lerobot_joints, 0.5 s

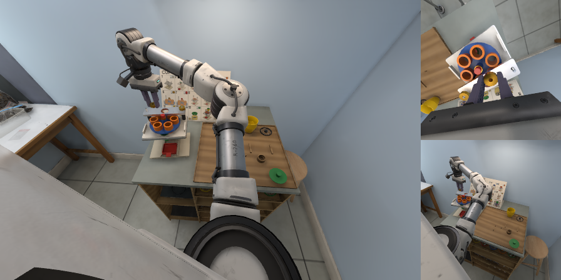R joints -15 105 -80 70 -79 104 -102, 613 471 1056, 0 0 -100, -17 99 0, 27. Torso joints 609. Base. Camera 242 33 1399, 61 28 -74, 41 -91 0
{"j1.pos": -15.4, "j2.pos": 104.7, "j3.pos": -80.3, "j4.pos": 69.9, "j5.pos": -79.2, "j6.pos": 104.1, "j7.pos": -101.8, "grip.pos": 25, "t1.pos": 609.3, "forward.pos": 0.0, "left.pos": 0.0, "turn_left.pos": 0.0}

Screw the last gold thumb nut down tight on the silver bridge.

{"j1.pos": -26.9, "j2.pos": 104.0, "j3.pos": -83.4, "j4.pos": 54.1, "j5.pos": -82.6, "j6.pos": 103.5, "j7.pos": -117.5, "grip.pos": 18, "t1.pos": 609.3, "forward.pos": 0.0, "left.pos": 0.0, "turn_left.pos": 0.0}
